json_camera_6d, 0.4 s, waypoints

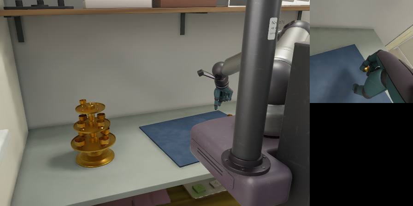R 317 12 1335, -8 92 38, 51 -29 81, 24, tips 15 20 124, 15 74 125, 6 44 74, -9 40 66, -21 39 59. Base. Camera 569, -1 -94 -34
{"arm": {"position": [0.317, 0.012, 1.335], "rotation": [-0.854, -0.259, 0.452, 0.515, -0.287, 0.808], "gripper": 0.024, "thumb": [0.015, 0.020, 0.124], "index": [0.015, 0.074, 0.125], "middle": [0.006, 0.044, 0.074], "ring": [-0.009, 0.040, 0.066], "little": [-0.021, 0.039, 0.059]}, "base": [0.000, 0.000, 0.000]}

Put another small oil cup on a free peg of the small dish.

{"arm": {"position": [0.389, 0.036, 1.380], "rotation": [-0.833, -0.258, 0.489, 0.549, -0.282, 0.787], "gripper": 0.024, "thumb": [0.015, 0.020, 0.124], "index": [0.015, 0.074, 0.125], "middle": [0.006, 0.044, 0.075], "ring": [-0.009, 0.040, 0.066], "little": [-0.021, 0.039, 0.059]}, "base": [0.000, 0.000, 0.000]}
